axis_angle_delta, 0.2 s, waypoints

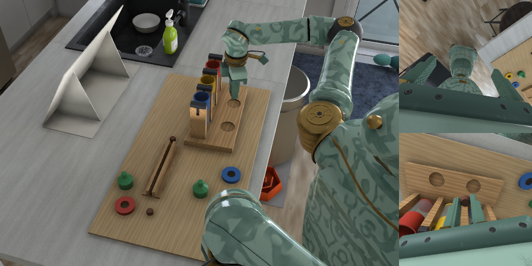R 72 -630 1073, 0 0 -100, 22 98 0, 19. L 435 49 1297, 0 0 -100, 0 -100 0, 110. Base. Camera 599 312 1983, -28 -64 -71, -92 40 0

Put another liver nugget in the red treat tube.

right position: 0.1 -3.7 3.3; rotation: 0.00 0.01 1.00 6.5; gripper: 1.7
left position: 0.0 0.0 0.0
base: 0.0 0.0 0.0
